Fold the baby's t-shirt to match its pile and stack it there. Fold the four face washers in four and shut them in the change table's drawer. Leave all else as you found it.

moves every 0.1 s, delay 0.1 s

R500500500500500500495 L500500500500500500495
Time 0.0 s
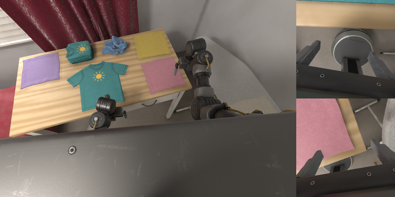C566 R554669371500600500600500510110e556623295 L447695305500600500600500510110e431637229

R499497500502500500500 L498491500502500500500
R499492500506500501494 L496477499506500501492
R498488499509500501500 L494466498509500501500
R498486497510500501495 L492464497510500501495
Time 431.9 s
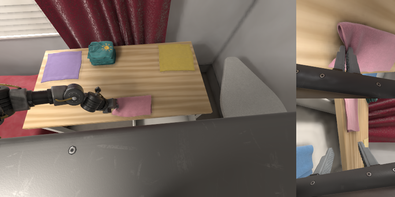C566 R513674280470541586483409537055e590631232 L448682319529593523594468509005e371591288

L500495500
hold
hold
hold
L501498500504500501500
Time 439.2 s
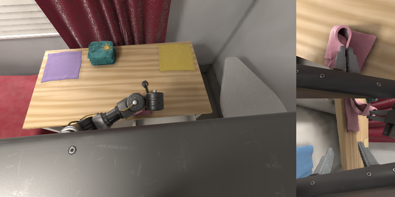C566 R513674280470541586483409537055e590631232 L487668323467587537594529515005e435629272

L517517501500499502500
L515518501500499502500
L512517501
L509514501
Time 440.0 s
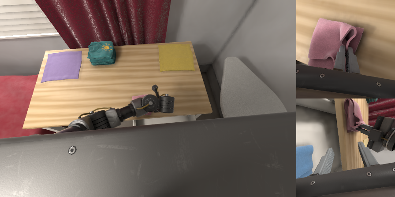C566 R513674280470541586483409537055e590631232 L497680324463585537593533517005e445625278

hold
hold
L497500499
L495499498499500500510
L496500499500500499504
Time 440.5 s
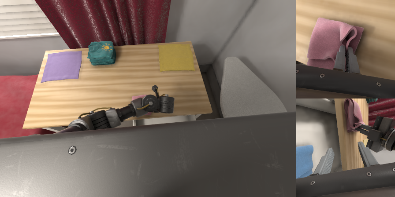C566 R513674280470541586483409537055e590631232 L496680324463585537593533516005e445625278

L500501500500501498509
L503501500500501497500
L505501500500501496507
L505501500500501495500
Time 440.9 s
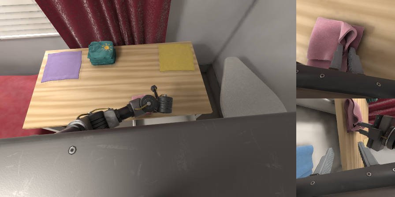C566 R513674280470541586483409537055e590631232 L496680323466587537594530515016e444625278

L505500501501501494508
L504499501501501493500
L505499501501502492509
L505500500500502493500
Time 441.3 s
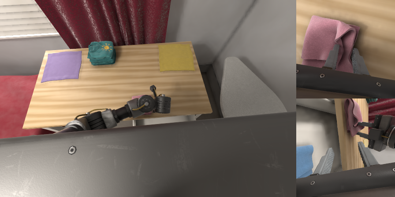C566 R513674280470541586483409537055e590631232 L498680324475589538597521514037e441626277

L506500500500502494509
L506500500501501494500
L505499501501501494508
L505498501500501495500
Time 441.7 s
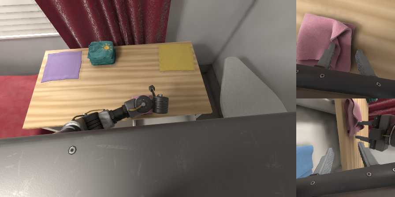C566 R513674280470541586483409537055e590631232 L501680324484590539598512512054e438626277

L504498501500501497500
L503496500
L502493500
L501489500
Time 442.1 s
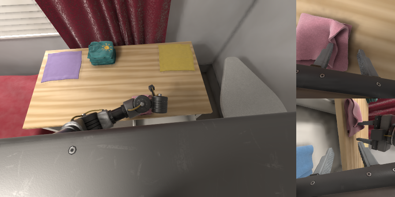C566 R513674280470541586483409537055e590631232 L502679324487591540599509511056e437626277

L500487500
L499491500
hold
hold
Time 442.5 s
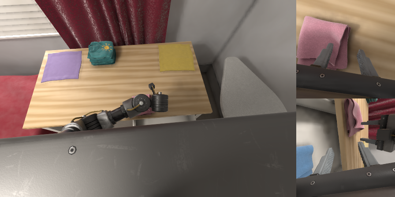C566 R513674280470541586483409537055e590631232 L502675324488591540599509511056e438627275

hold
L494496500499501499493
L488491500498502498485
L483490501497503497500
L483492502497503497480
